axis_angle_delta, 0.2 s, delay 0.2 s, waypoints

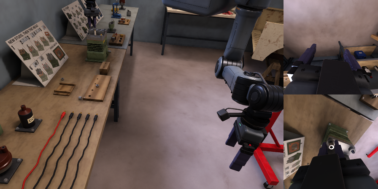R 8 -812 218, 0 0 -100, -96 28 0, 26. L 361 441 192, 13 -4 -99, 87 48 9, 94. Base. Camera 881 488 673, -63 -54 -57, -69 72 8

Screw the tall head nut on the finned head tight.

right position: 0.3 0.2 0.0; rotation: 0.00 0.00 1.00 51.1
left position: 0.0 0.0 0.0
base: 0.0 0.0 0.0
